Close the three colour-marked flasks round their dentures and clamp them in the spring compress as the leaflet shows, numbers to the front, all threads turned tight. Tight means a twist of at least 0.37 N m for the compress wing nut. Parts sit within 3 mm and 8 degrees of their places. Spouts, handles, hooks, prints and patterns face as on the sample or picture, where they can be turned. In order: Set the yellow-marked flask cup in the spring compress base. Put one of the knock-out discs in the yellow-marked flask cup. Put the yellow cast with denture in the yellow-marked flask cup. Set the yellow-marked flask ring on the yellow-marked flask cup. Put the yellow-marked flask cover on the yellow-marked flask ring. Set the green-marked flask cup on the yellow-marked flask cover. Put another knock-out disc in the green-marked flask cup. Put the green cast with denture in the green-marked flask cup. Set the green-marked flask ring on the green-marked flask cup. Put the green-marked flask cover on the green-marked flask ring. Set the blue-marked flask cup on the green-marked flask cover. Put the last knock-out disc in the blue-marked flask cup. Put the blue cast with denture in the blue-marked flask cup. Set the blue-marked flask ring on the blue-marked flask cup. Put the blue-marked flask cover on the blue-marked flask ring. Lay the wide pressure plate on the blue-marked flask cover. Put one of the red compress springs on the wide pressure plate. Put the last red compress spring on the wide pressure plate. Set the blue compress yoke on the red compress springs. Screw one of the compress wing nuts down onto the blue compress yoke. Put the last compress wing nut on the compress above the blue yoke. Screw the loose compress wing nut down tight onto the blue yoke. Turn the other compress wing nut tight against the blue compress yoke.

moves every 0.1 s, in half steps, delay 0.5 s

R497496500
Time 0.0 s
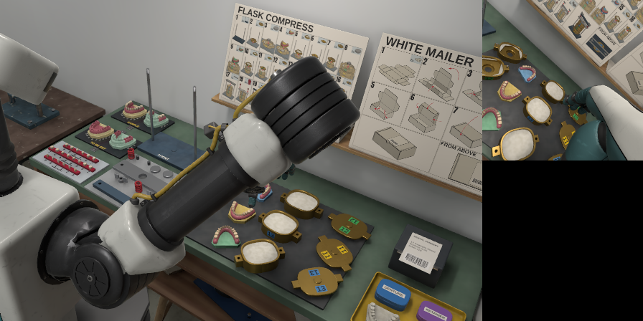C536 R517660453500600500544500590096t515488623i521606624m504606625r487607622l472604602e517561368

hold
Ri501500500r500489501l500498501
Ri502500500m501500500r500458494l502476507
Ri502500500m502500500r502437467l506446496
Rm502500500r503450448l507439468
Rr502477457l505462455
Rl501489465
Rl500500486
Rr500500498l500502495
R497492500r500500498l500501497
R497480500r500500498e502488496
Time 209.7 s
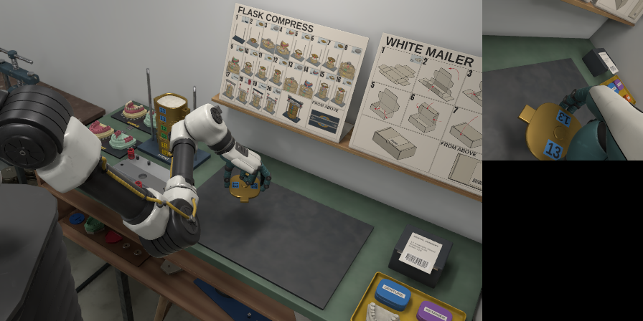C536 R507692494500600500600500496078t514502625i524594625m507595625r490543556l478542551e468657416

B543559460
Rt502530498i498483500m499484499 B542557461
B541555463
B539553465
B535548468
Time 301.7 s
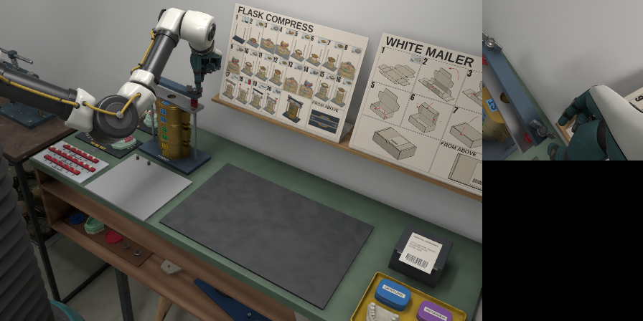C536 R474649556497600500521500598016t515525625i516568626m506544574r491540566l479539560e431633472

R495518499500512500500
hold
hold
hold
hold
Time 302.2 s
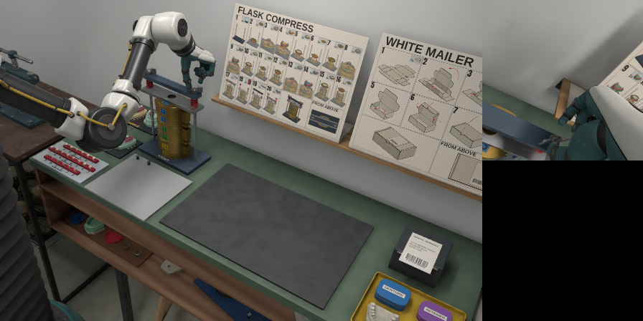C536 R471652559496600504569500572016t515525625i515568626m506543575r490540566l479539560e422643477

hold
R497494499
hold
R496494498
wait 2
R497496499
Rt500503500i500499500
R498496497500504500500t500508499i500494499m500500499r500500499l500500499
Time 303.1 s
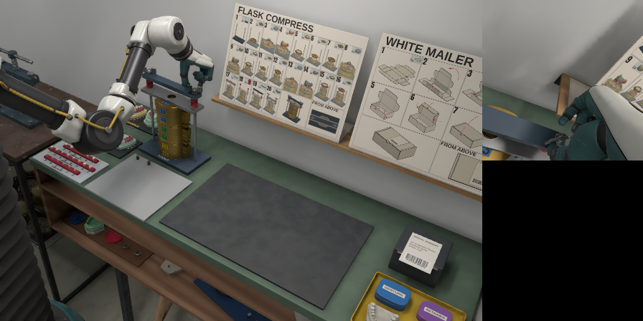C536 R471655559496600504573500568016t515525625i515568626m506543575r490540566l479539560e420645478

R499496491501508502500t500502500i500497500m500500499
R500496488503512501500m500501500
R499496491503514501500m500500501
R497498495504522502500r500500501
R496498498508538505500
R496498498511554507500
R496496498513564506500
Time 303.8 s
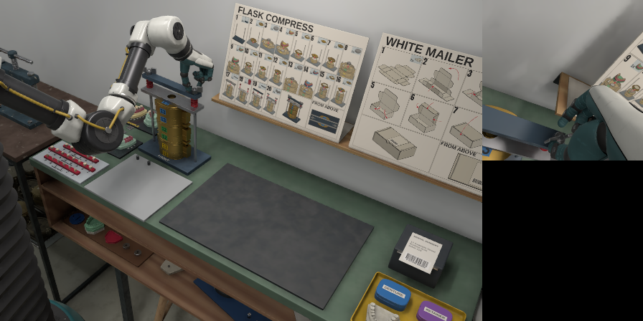C536 R470655558496600505574500567011t515528625i516565625m506543574r490540566l479539559e420645477

R496496498515566505500
R496498498514564503500
R496498498515564502500
R495498499514564501500t502502500i499500500
R495498499515566498500t504502499
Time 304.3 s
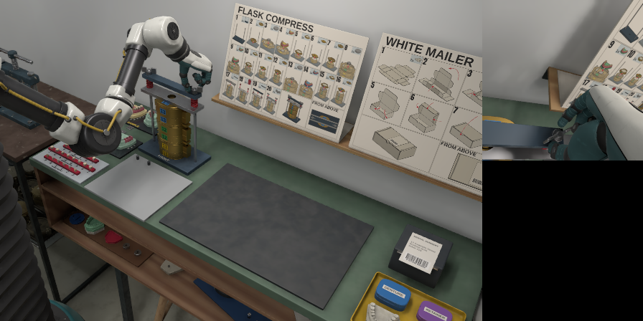C536 R471655557495599511588500547012t515527625i516566626m506543575r490540566l479539559e418647478

R495498499514566496500t505502499
R493498497516566495500t506502499
R493498497515564493500
R493498497512558493500t507503500
R495496499509544495500i499499499
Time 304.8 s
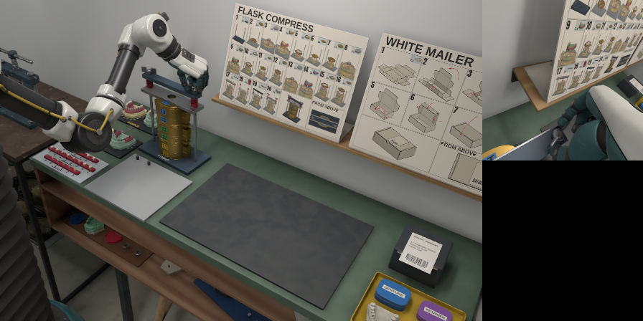C536 R471655557501597525600500496013t512526625i516566626m506543575r490540566l479539559e410651487

R495496499505532497500t507503500
R495496499505524497500t508503500
R496496498504522495500t506502500
R497496499504522495500t503507499i500494499m500500499r500500499
R496494500505524497500t503513497i502488497m500500497r500500497l500501498
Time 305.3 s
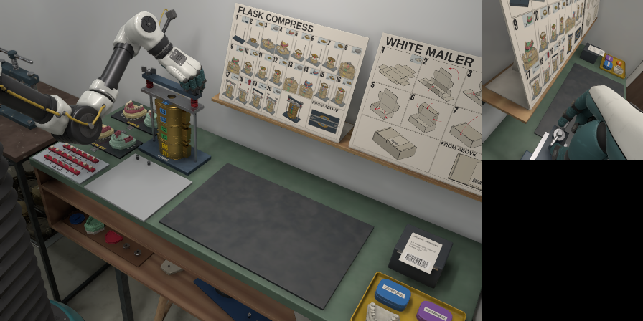C536 R471655557519593531585500448013t512527624i515566626m506543575r490540566l479539559e402651496

R495496499505524497500t503517496i502485496l501500497
R495496499502522496500t504513497i502489497m500500497r500500497l501500497
R495496499502522496500t504509498i500493498m500500497r500500497l501501498
R495496499502522496500t505507499i500495499m500500497r500500497l500500498
R495496499504524495500t504505499i499497499m500500497r500500497l500500498
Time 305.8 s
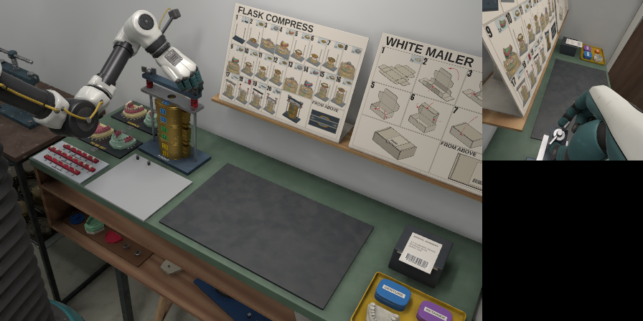C536 R471655557529591529572499431012t513527624i515565625m506543575r490540566l479539559e399650501

R495496499502520496500t504504500i499498500m500500497r500501498l500501498
Rt505503500i499499500l500501499
Rm500500501r499501501l500500501
Rt505502500i499499500l500500502
Rm500500503r500500502l500499503
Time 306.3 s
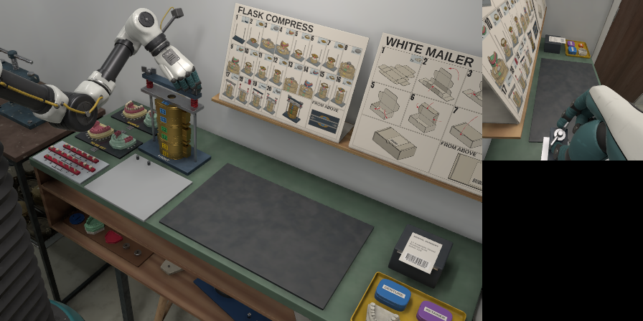C536 R471655557536590526559500419010t511529624i517563625m506544570r490540561l479540555e398648505

R495496496500500500500r500500502l500500502
R500496496494466506500t505501500i499499499m500500502r500500502
R504496495488420514500t505499500i499501499m500500502r500500502l500500502
R506494494480386517500t504497500i499503500m500499503r500500502
R507490496476376515500t502496500m500500502r500500502
R502490499482408509500m500500502r500500502l501500501
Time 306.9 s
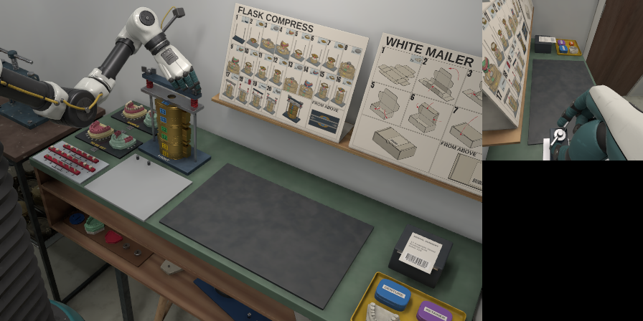C536 R471655557539589524552500415012t510528624i516566626m506543569r490541561l478540555e397646507

R498492501490452504500t500499500i500501500m500501502
hold
Rl500499501
hold
R498496497497494499500
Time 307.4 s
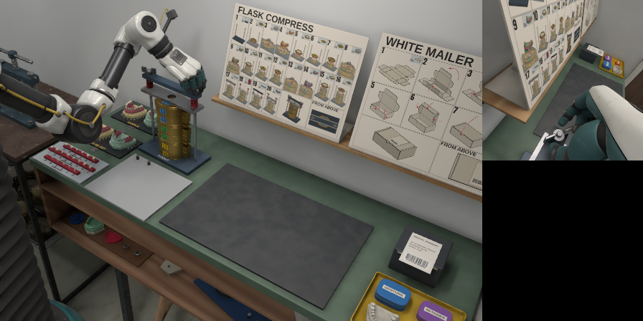C536 R471655556513594530592500460015t515525624i515568626m507543573r490541564l478540558e404651494

R501500497496480500500
R502498499491458501500
R501492502484432500500
R500482504479412496500
R498480504477402493500
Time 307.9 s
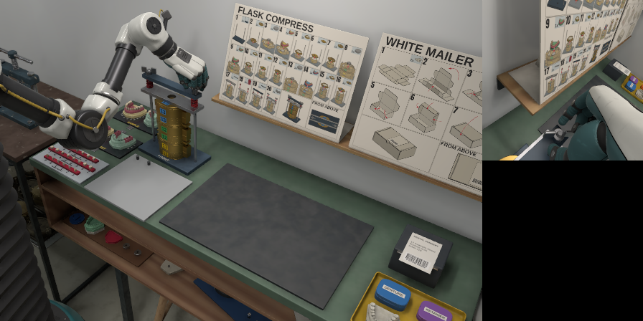C536 R470654557506596528598500480017t515524624i515569626m507544574r490541566l479539559e407651490

R496480505478398490500
R495478503480398486500
R495478503483396484500
R494482501486396481500
R492486502489396478500
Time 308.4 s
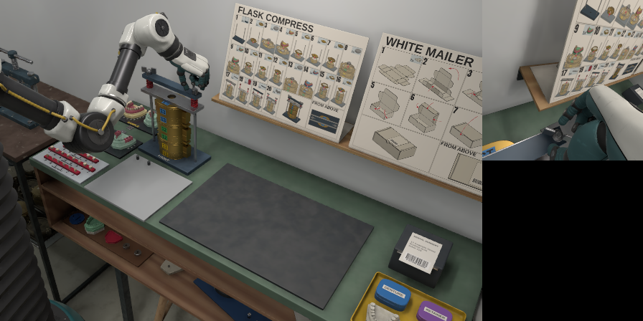C536 R471654557497598518598500519017t515524624i515569626m507544574r490541566l478539560e414649483

R491490501494396478500
R492494498497398476500
R493496497502396476500
R494498494504396476500
R496496493510396478500
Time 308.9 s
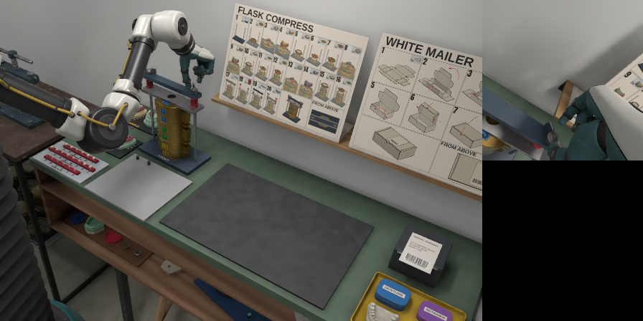C536 R471650557501600499552500585017t515524624i515569626m507544574r490541566l478539560e425641475

R496498493513400478500
R496502493513412483500
R497512495512426488500
R497524495509446492500
R498530497509464495500
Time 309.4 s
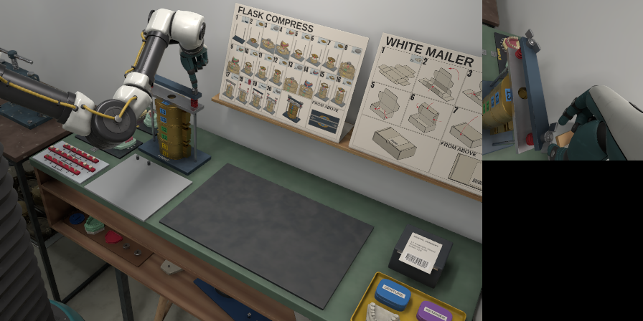C536 R470650557520598506472500596017t515524624i515569626m507544574r490541566l478539560e431634470

R496520498505482497500
R496506498502492499500
hold
hold
Rt500504500i500497500
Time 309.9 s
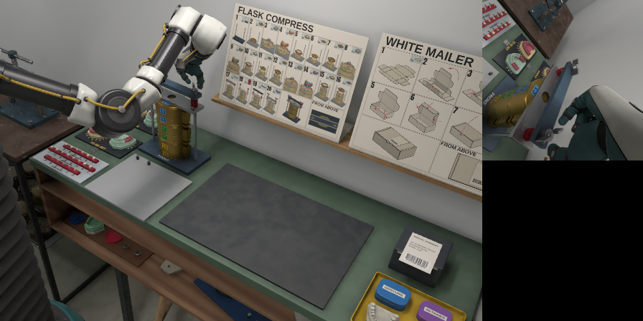C536 R470652557521594529419500558017t515524624i515569626m507544574r490541566l478539560e433629474

R497496499498506501500t501508498i501492498m500500499
R499496498498510501500t500502500i500497500m499500500
R497496499497514502500t500509498i501490498m500500499r500500499l500501499
R497496499497516502500t501519494i502482494m500500497r500500497l501501498
R496496500495524503500t499498501i499503501m500500501r500500501l501500500
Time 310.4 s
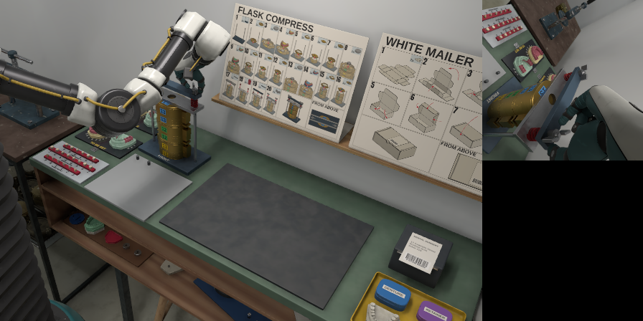C536 R470655557519593533414500551017t515524624i515569626m507544574r490541566l478539560e432630475

R495496499495532503500t500495501
R493496500493538504500t501494502i499509502m500500502r500500502
R496496500494540506500i499504500
R496496500495540508500i500501500
R496496500495540508500
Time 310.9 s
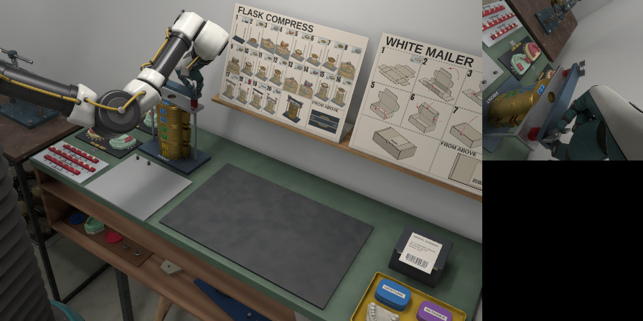C536 R470655557520593529418500557004t515532623i516559624m506544573r490541565l479539559e432630474

R496496500494542509500t503501500i500499500
R496496500495542508500t506502499
R497496502495542508500
R498496501495542508500t508503499i499498499
R497496499496542509500t509504499
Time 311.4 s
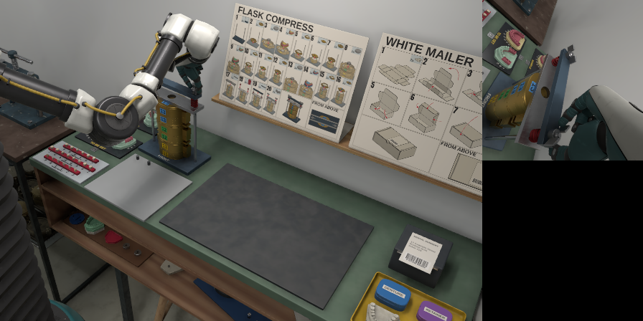C536 R470655557523596518438500578015t513525625i515567626m506544575r490540566l479539559e432632470

R497496499498542508500t509505499
R497494499499534505500t506506499i500495499
R496494498498526504500t505513497i501487496m500500497r500500498l500501498
R496496498498518504500t506522494i503477493r500500497l500500497
R496496498499516503500t507525492i504474490m500500497r500500497
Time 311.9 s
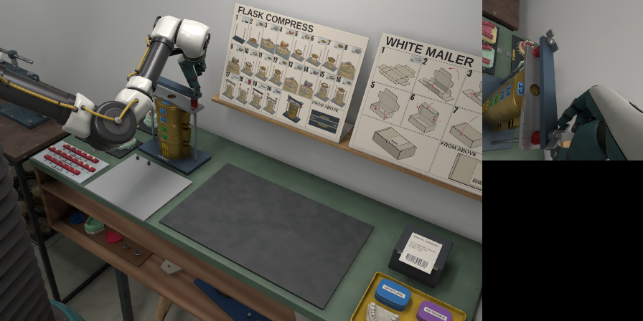C536 R470655557520598508466500594015t511525624i515567626m506544575r490540566l479539559e430635469

R499494498499514503500t507522493i503479492m500500497r500500497l501500497
R499494498498516501500t508516496i502486495m500500497r500500497
R500494500498516501500t508509499i500493498m500500497r500500497l501501498
R500494500498516501500t508504500i499498500m500500497r500500497l500500498
R500494500501514502500i499498500m500500497l500501498
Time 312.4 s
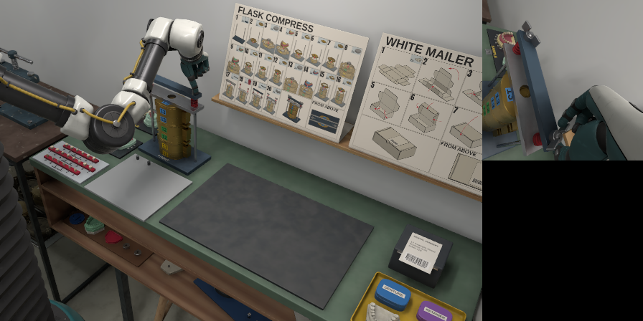C536 R470655557516599502489500599008t509530623i516563625m507544572r490540564l479539558e429637469

R500496500500516500500t509504500i499500500m500500497r500501498
R499496498500516500500t509503500i499501500m500500499l500501500
R499496498498516501500t509502500i499502500m500500501r499501501l500500501
R500496500500522504500t509501501i499503501m500500503r499500502l500500502
R500496500501532506500m500500503r500500503l500499502
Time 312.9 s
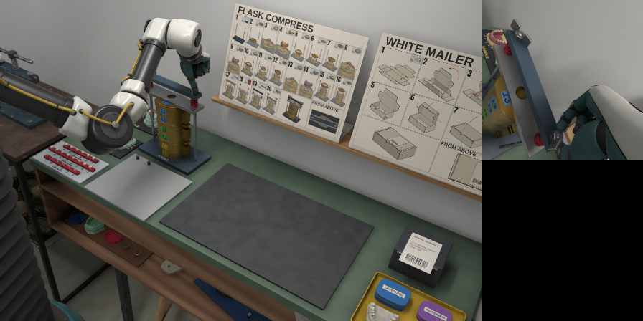C536 R470655557513599500500500600006t506530623i517559624m507544568r490540560l479540554e428638470

R500496500502540508500t509501501i498503501m500500503l500499502
R500496500502544508500t509501501i498504501m500500503r500500502l501499502
R500496500502544508500r500500502l501500502
R502496499501542506500t511500501m500500502
R501496497501534506500t513502501i498503501r500500502l500500501
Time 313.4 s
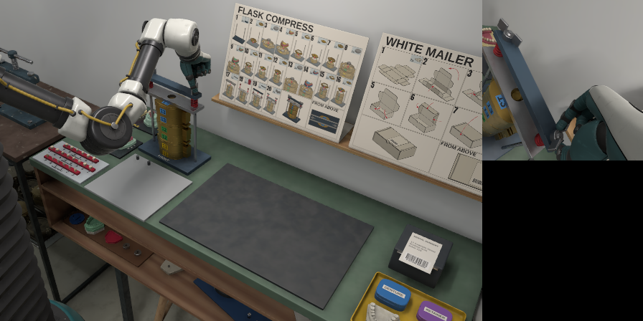C536 R470655557510599499512500599007t506530623i517559624m507544567r490541560l479541554e427639470

R502496496502526503500t514499502i497506501l500500501
R502496496501520502500i497507501m500500501
R498496497500498500500
hold
hold
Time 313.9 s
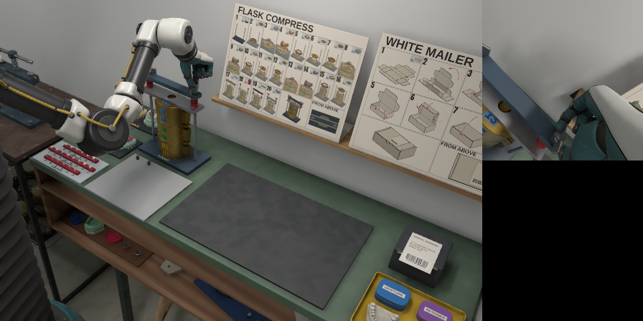C536 R470655558502600499542500591006t501529623i518558624m507544571r490541563l479540557e425642473

hold
hold
R499496498495462484500t513499502
R498496497492418472500t515498502i498507501m500500501r500499501l500500501
R497496495494390466500t512496502i498509502
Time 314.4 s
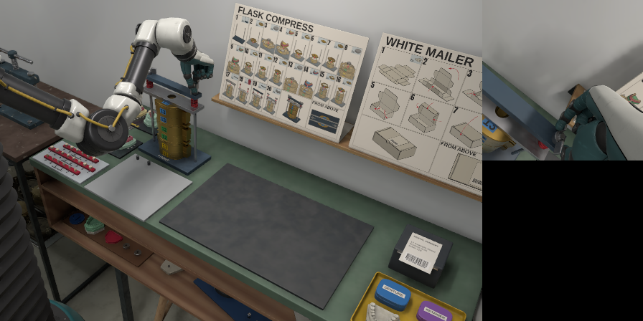C536 R470655558499600500546500589006t499530622i518558624m507544572r490541564l479540558e425642472

R497494495497388469500t511495501i498510501m500500502r500500502
R498494497501414478500i498507501r500500501l500499501
R497494499503450489500
R496494500502484496500
hold
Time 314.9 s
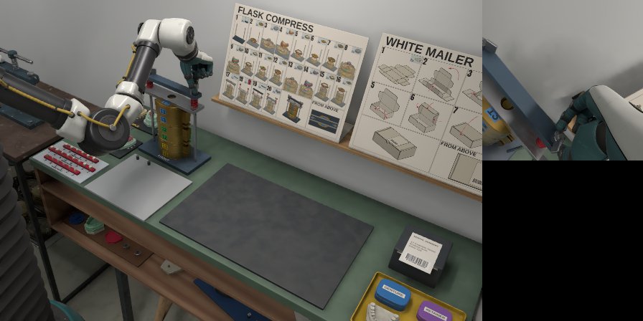C536 R470655557507600498525500597007t504529623i517559624m507544573r490541565l479540558e426640471

hold
R497476499
R494458501498504501500
R482446513499516503500
R465454524498532508500i500499500
